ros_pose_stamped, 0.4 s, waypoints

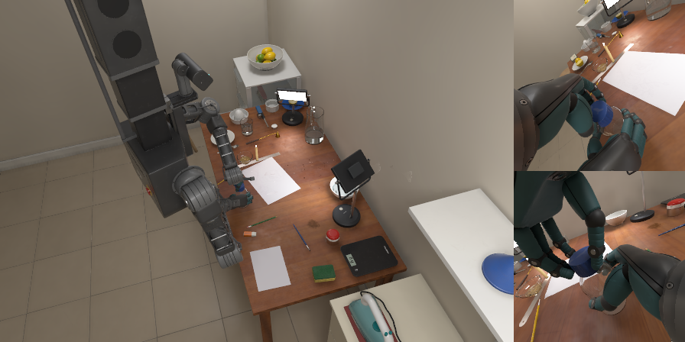R 355 81 816, 46 68 -58, 83 -56 0, 58, tips 11 10 124, 23 81 125, 6 86 125, -11 85 122. L 352 77 883, 1 1 -100, -45 -89 -1, 31, tips -2 -25 121, 28 -70 125, 3 -73 125, -12 -67 122. Base. Camera -224 -1161 2388, 34 61 -72, 84 -54 -7
right_pose: {position: {x: 0.3547, y: 0.0806, z: 0.8158}, orientation: {x: -0.785, y: -0.415, z: -0.408, w: 0.215}}
right_gripper: {position: 0.0581}
right_thumb: {thumb_x: 0.0115, thumb_y: 0.0102, thumb_z: 0.1236}
right_index: {index_x: 0.0227, index_y: 0.0811, index_z: 0.1254}
right_middle: {middle_x: 0.0063, middle_y: 0.0855, middle_z: 0.1252}
right_ring: {ring_x: -0.0107, ring_y: 0.0852, ring_z: 0.1216}
left_pose: {position: {x: 0.3524, y: 0.0774, z: 0.8830}, orientation: {x: -0.973, y: 0.232, z: -0.005, w: 0.005}}
left_gripper: {position: 0.0311}
left_thumb: {thumb_x: -0.0020, thumb_y: -0.0251, thumb_z: 0.1212}
left_index: {index_x: 0.0282, index_y: -0.0699, index_z: 0.1248}
left_middle: {middle_x: 0.0032, middle_y: -0.0725, middle_z: 0.1254}
left_ring: {ring_x: -0.0122, ring_y: -0.0669, ring_z: 0.1216}
base: {forward: 0.0000, left: 0.0000, turn_left: 0.000}

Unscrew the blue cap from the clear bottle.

right_pose: {position: {x: 0.3536, y: 0.0768, z: 0.8108}, orientation: {x: -0.790, y: -0.409, z: -0.405, w: 0.211}}
right_gripper: {position: 0.0422}
right_thumb: {thumb_x: 0.0196, thumb_y: 0.0656, thumb_z: 0.1024}
right_index: {index_x: 0.0199, index_y: 0.0481, index_z: 0.1168}
right_middle: {middle_x: 0.0053, middle_y: 0.0656, middle_z: 0.1203}
right_ring: {ring_x: -0.0109, ring_y: 0.0737, ring_z: 0.1207}
left_pose: {position: {x: 0.3511, y: 0.0767, z: 0.8839}, orientation: {x: -0.979, y: -0.206, z: -0.003, w: 0.001}}
left_gripper: {position: 0.0000}
left_thumb: {thumb_x: 0.0248, thumb_y: -0.0751, thumb_z: 0.0967}
left_index: {index_x: 0.0197, index_y: -0.0382, index_z: 0.1129}
left_middle: {middle_x: 0.0047, middle_y: -0.0510, middle_z: 0.1188}
left_ring: {ring_x: -0.0122, ring_y: -0.0629, ring_z: 0.1216}
base: {forward: -0.0001, left: -0.0002, turn_left: 0.000}
